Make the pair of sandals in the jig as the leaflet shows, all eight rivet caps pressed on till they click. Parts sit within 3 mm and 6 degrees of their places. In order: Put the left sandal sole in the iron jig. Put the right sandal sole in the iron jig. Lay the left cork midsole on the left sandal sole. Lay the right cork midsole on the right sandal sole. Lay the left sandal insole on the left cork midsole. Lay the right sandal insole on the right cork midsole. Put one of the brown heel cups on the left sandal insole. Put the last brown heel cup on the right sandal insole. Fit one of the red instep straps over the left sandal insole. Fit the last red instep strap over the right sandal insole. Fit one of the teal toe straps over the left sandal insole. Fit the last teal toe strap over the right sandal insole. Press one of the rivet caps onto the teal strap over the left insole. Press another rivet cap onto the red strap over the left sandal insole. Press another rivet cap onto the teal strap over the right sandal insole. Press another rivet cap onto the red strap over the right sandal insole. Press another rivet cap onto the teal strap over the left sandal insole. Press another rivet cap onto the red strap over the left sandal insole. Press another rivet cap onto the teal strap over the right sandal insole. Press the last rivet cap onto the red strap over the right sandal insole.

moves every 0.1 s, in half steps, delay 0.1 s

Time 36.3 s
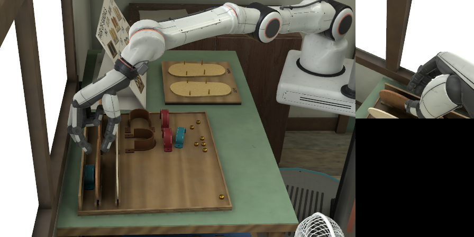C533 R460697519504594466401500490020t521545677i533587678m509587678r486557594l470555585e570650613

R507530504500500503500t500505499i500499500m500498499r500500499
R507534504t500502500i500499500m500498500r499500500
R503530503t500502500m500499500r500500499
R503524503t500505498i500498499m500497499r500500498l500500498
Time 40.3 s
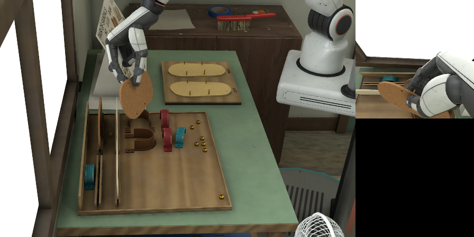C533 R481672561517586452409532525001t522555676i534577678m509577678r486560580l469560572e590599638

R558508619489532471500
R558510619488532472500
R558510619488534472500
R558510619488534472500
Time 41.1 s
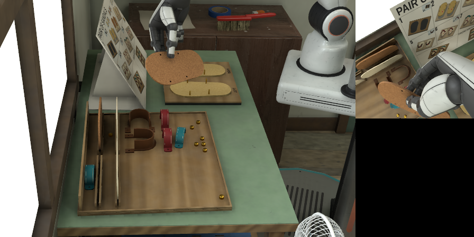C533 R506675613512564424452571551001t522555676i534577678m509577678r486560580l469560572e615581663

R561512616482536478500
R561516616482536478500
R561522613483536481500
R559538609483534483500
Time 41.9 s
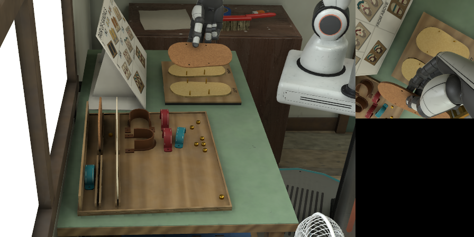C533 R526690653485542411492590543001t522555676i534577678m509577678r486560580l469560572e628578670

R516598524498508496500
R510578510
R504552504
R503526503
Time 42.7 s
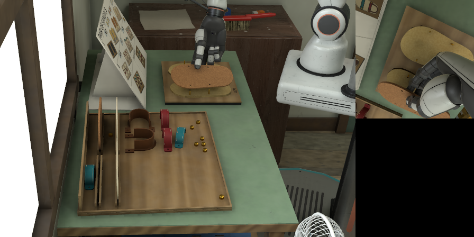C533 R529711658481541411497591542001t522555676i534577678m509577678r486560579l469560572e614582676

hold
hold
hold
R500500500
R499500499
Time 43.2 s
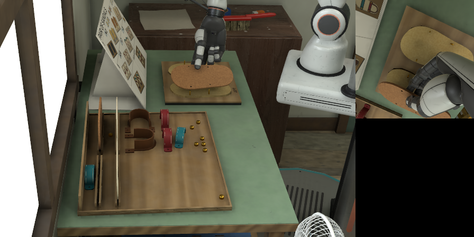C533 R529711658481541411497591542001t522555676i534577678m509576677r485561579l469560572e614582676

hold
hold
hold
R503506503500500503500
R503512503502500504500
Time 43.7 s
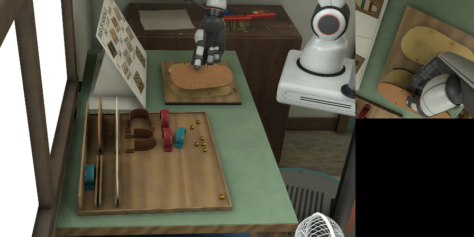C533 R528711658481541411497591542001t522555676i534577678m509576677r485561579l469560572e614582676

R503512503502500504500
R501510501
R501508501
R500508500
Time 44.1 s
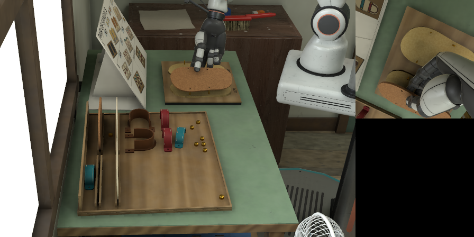C533 R528714658481541411494590543001t522555676i534577678m509576677r485561579l469560572e613582677

hold
R501502501
R503500503
R504500504
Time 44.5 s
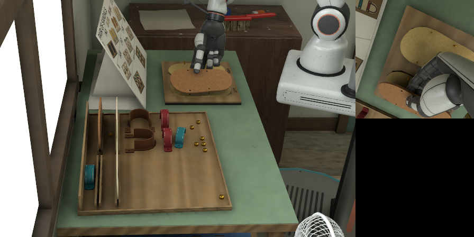C533 R528715658481541411494590543001t522555676i534577678m509576677r485561579l469560572e612582677

hold
R500500503
hold
hold
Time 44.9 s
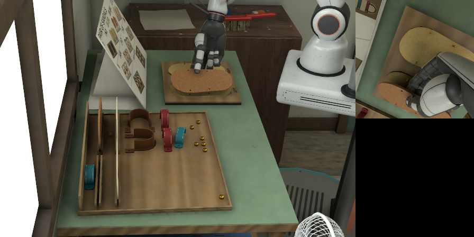C533 R528716659480541411494590543001t522555676i534577678m509576677r485561579l469560572e611583677

hold
R503500500t500504499i500498499m500498499
Rt499500500i500500501m500499500
Rt500499500i500501500m500501500
Rt500498500i500502500m500502500
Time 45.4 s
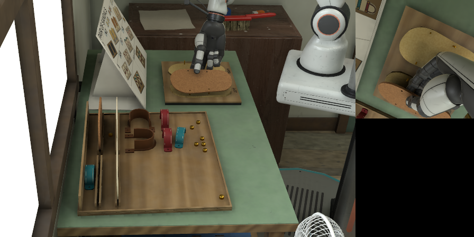C533 R528716659480541411494590543002t521554677i534578679m509577678r485561579l469560572e611583677

Ri500503499m500502499
Rt500497500i500503500m500503500
Rt500497500i500505500m500506500r500498505l501498505
Rm499507501l500498504
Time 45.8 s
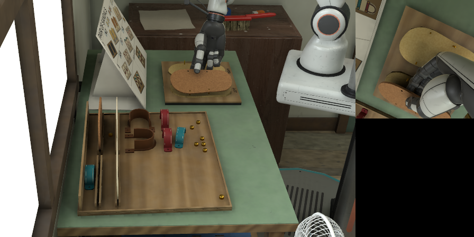C533 R528716658480541411494590543007t521552677i534581678m509579677r485561579l469560572e611583677

R501500501i500502500m499506501r500498509l501497508
Rt500499500m499505501l500499505
Rr500500503l500500504
Rr500500503l501500502
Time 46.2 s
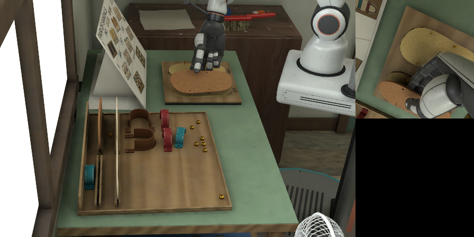C533 R528716658481541411494590543013t521549677i534584678m509584678r486558588l469556580e611583677

R504502501503500500500r500500503l501500502
R504502501508500500500m501503501r500500503l501500502
R504502501516500501500r500500503l500500502
R503502503520500502500m501502501r500499502
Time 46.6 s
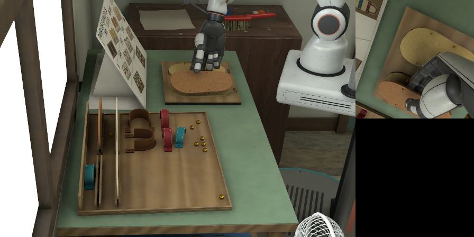C533 R528716659481545413494588547015t521549677i534584678m509586678r486558592l469556583e613582676

R502502504523500502500l501499501
R502504504523500502500m500499500
R500504506523500502500m499497499
R500504508521500501500
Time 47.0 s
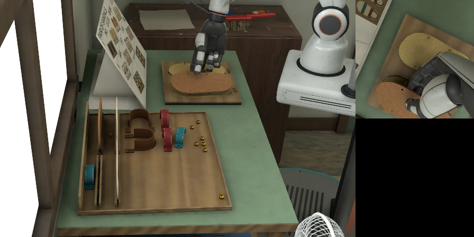C533 R528718660480557420493580559015t521549677i534584678m509587679r486557594l470556584e617581673

R499502513518500501500
R499500516517500502500
R500500514520500502500
R503502508526500502500
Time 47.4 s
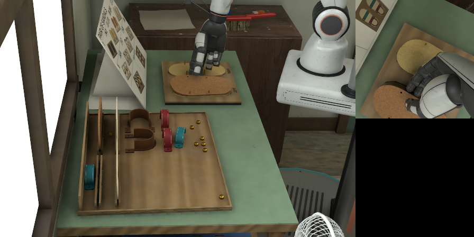C533 R528719663479568429492571570014t521549677i534584678m509584678r486557594l470555584e620580671

R501502501527500501500
R500504500524500501500
R499504501517500502500
hold
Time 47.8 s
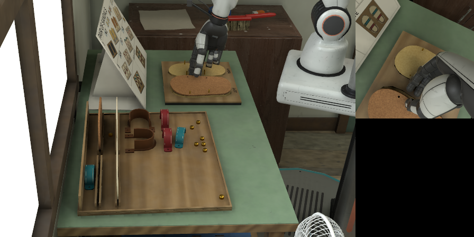C533 R528720665478579443491557582013t521549677i534584678m508583677r486557594l470555584e622579668

Rm501502501
Rm501503501
hold
R501488499t500497500i500503500m500507501
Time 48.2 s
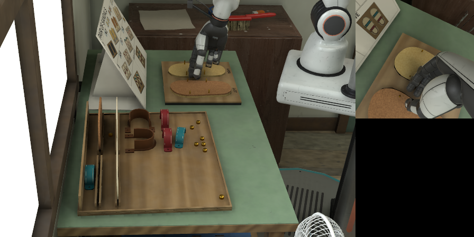C533 R528720665478581445491554584013t521549677i534584678m509583677r486557594l470555584e623579668

R501468499500500500500m500507501
R493444490503498500500m500503500
R478422476503492500500m500499500
R458416454504480498500
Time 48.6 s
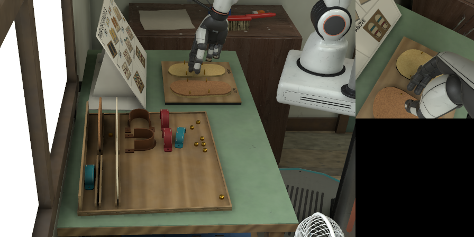C533 R527712663478581446490553584021t521546677i534587678m509589678r486557594l470555584e627578668

R440426435508468497500
R427440420514458497500
R423452410517450500500
R421464406518446501500
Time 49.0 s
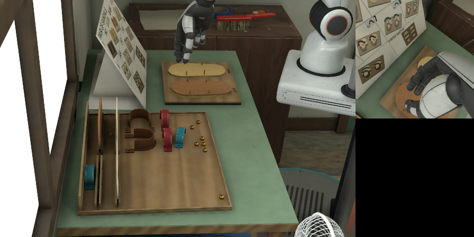C533 R512696647495588452466544583020t521546677i534587678m509588678r486557594l470555584e622579665

R418470403518444504500
R418474403516446507500
R421474403514446508500
R424474403514446511500
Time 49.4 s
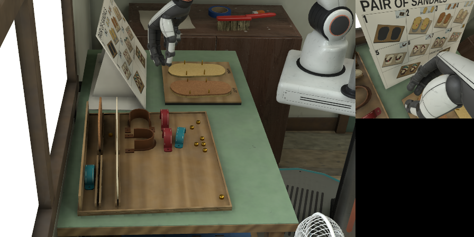C533 R498691629509593465437533571020t521546677i534587678m509588678r486557594l470555584e610583659

R426474404513446512500
R426474404512446514500
R426474404510446518500
R426474404509446520500
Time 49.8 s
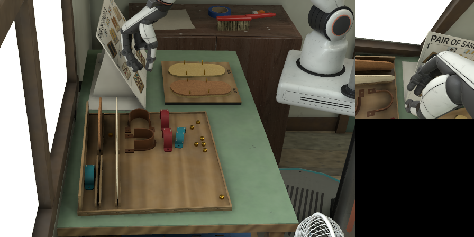C533 R482686609514597481412521543020t521546677i534587678m509588678r486557594l470555584e598589651

R426476404508446521500
R426486404506450520500
R426498404502454518500
R434522415499464516500
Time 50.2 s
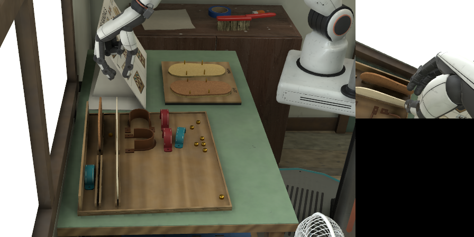C533 R465683588507599493400507506020t521546677i534587678m509588678r486557594l470555584e587599642

R448550436499476513500
R465562458497486509500
R483558481
R496536496
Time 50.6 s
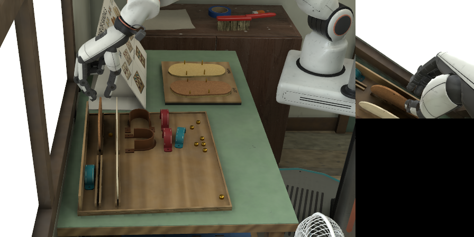C533 R455693576503600495401502490020t521546677i534587678m509588678r486557594l470555584e577612635

R501516501
hold
hold
hold
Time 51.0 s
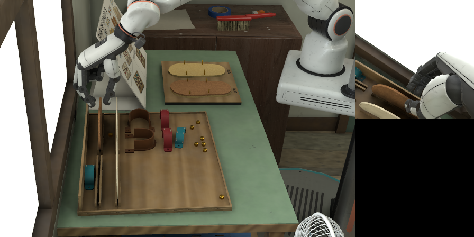C533 R454697575502600493401501490020t521546677i534587678m509588678r486557594l470555584e576613635

hold
R503496503
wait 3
R504514501500500503500t500503500i500497500m500497500
R504530501t500503499i500498499m500498499
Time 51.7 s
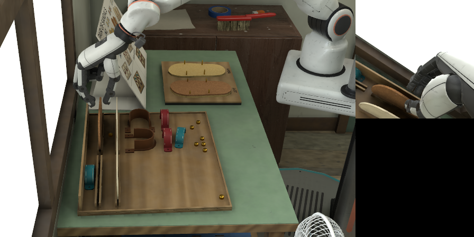C533 R454698575501600493400500490019t521547677i534586678m509587678r486557594l470555584e576613635

R501536501500500503500t500502500i500498500m500498500
R501530501t500502500i500499500m500498500
R503524503t500506499i499497500m500497499r500501497l500500497
R504518501t500499500i500499500m500499500r501500500l500500501
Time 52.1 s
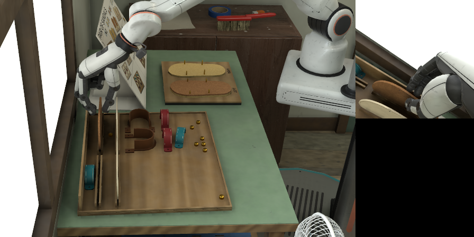C533 R454705575500600493401499490013t521549676i534584678m509584678r486557594l470555584e575614634

Rt500498500i500501500m500501500r500500501l500500501
Rt500497501
R501496501
R501498501t500502500i500498500m500497500
Rt500505500i500496500m500495500
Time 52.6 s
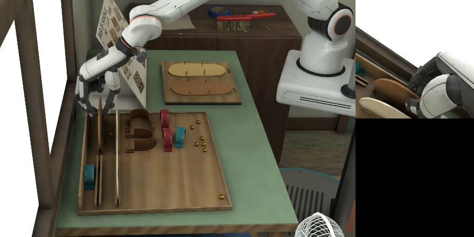C533 R454706575500600493401499490014t521549677i534584678m509584678r486557594l470555585e575614634

Rt500505500i500495500
Rt500504500i500495500m500495500
Rt500504500i500495500m500495500
Rt500504500i500495500m500495500
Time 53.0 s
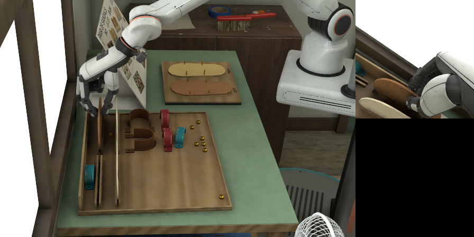C533 R454707575500600493401499490004t522554677i534579678m509579678r486557594l470555585e575614634

Rt500501500i500499500m500499500
Rt500506498i499499499m500498499r500500499l501500499
Rt501510496i499497498m499497497r500500496l501500496
Rt501511496i499496498m499496497
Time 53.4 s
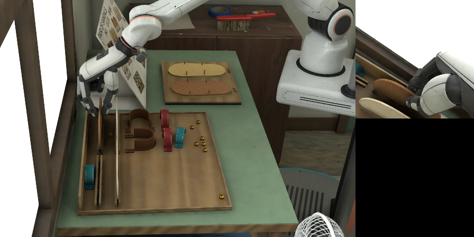C533 R454706575500600493401499490002t521554677i534577678m509577679r486557594l470555584e575614634

Rr500500496l501501496
Ri499495498m500494498r500500496l501501496
Rr500501496
Rr500501496l500501497
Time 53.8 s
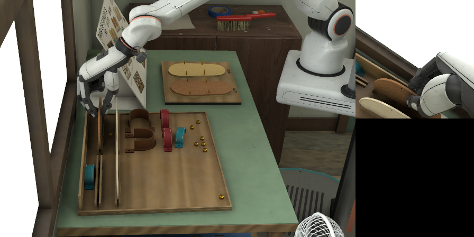C533 R454707575500600493401499490001t521555676i534577678m509577678r486557588l470556579e575614634

Ri499495499r500501496l500501497
R501494501
R501480501r500501496l500501497
R504460501
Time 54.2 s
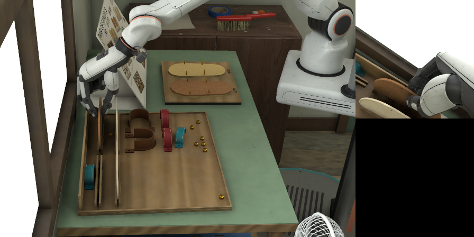C533 R454706575500600493401499490001t521555676i534577678m509577678r486558583l470558575e575614634

R506436503
R509416505m499495498r499502499l500501499
R516398515501504496500
R529388530501510490500
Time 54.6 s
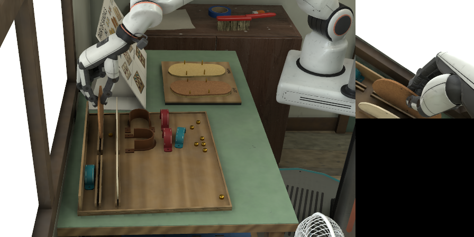C533 R455692576500600493400499491001t521555676i534577678m509577678r486559580l469559573e579609636

R548396548501518484500r500502499
R565414565502526480500
R578442577502532474500
R587464586499536469500
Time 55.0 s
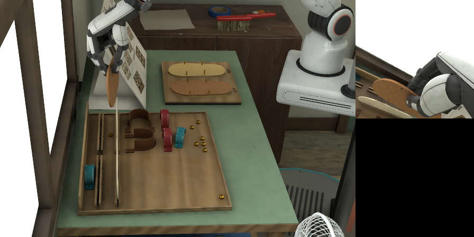C533 R466672587509599492401509506000t521555676i534577678m509577678r486561579l469559572e587598642

R591484593498538468500
R591494595496540466500
R591500595494540466500
R593500597494540466500
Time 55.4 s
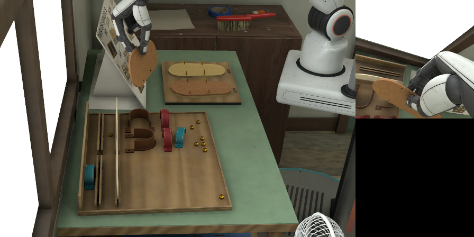C533 R483669603524596484409528530000t521555676i534577678m509577678r486561579l469559572e595592649

R590502600489538468500
R589504604488538469500
R583506610487538471500
R581508613484538471500
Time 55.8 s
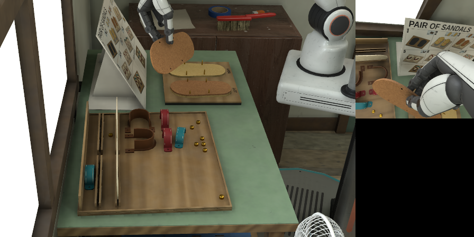C533 R503669623537587466429550550000t521555676i534577678m509577678r486561579l469559572e605585658

R575510618481538474500
R568514620480538475500
R560518626478540476500
R548522632477540478500
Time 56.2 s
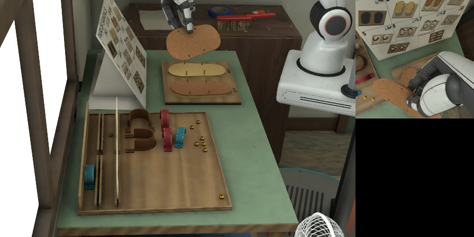C533 R520671649537571440459571558000t521555676i534577678m509577678r486561579l469559572e615581669

R534526632476538482500
R523534632474538484500
R517554624476536485500
R515572611477534489500
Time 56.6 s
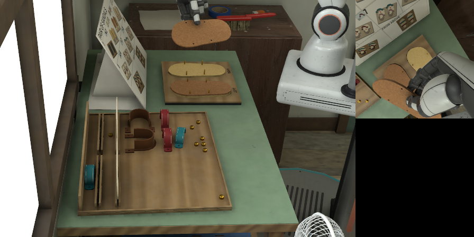C533 R525677676523553418485585551000t521555676i534577678m509577678r486561579l469559572e610583680

R515594589481528493500
R512608566487522496500
R507610539491514497500
R506600520497508500500
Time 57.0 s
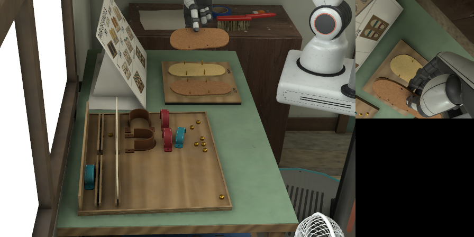C533 R527694692511540409497592540000t521555676i534577678m509577678r486561579l469559572e603588690

R504576507
R504550501
R504524498
hold
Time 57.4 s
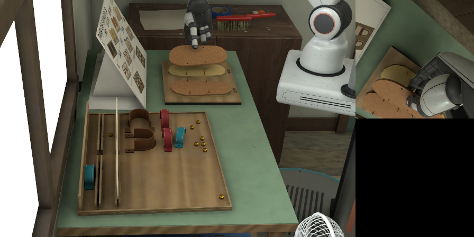C533 R527711695508538408498593538000t521555676i534577678m509577678r486561579l469559572e596594696

hold
hold
hold
R501500499
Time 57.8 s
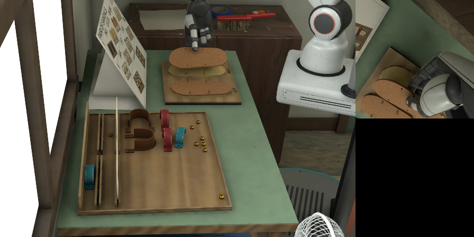C533 R527712695507539408498592539000t521555676i534577678m509577678r486561579l469559572e596594696

R500500497
hold
hold
hold
R503502500
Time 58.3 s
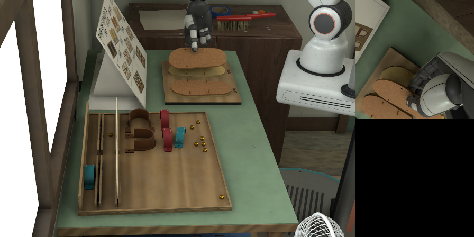C533 R527712695508539408498592539000t521555676i534577678m509577678r486561579l469559572e596594696

R503506500501500501500
R503508500503500503500
R503508500
R503508497
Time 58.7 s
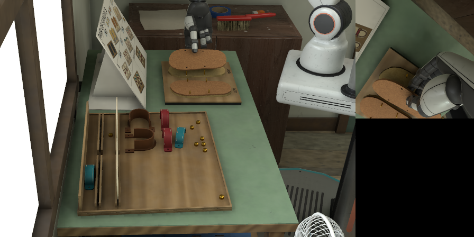C533 R527714695507540409497592540000t521555676i534577678m509577678r486561579l469559572e596594696

R501508499503502500500
R503508500
R503506500
R501504501
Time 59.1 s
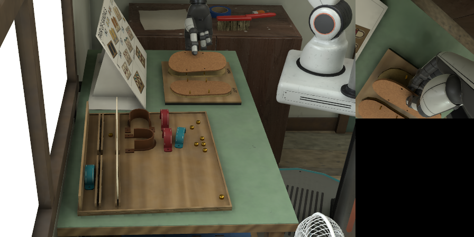C533 R527716695506541409498591541000t521555676i534577678m509577678r486561579l469559572e596594696

hold
R501500501t500509498i499494498
R504500501
R503500503
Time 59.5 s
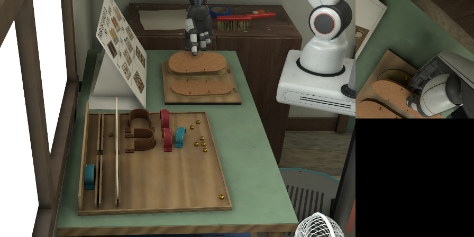C533 R527716695506541409498591541001t521555677i534576678m509577678r486561579l469559572e595595696

R501500501
hold
hold
R503500500
hold
